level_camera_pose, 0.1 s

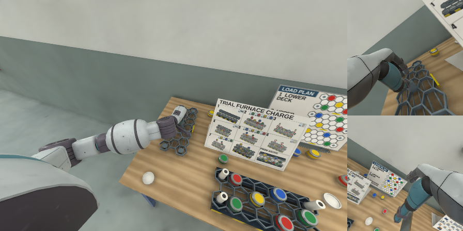R 769 56 179, 0 100 0, 34 0 94, 119, tips 21 -14 152, 30 130 154, 6 130 155. L 51 580 527, 13 90 42, -28 44 -85, 21, tips 22 -37 153, 34 -79 155, 9 -79 154. Base. Head 20 46. Camera 675, 0 72 69, 100 0 0
R692514295500600500534500594119t500500500i500500500m500500500 L513645382513590542472544415021t500500500i500500500m500500500 B500500500 E500500

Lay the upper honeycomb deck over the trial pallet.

L513650382513590542472544415021
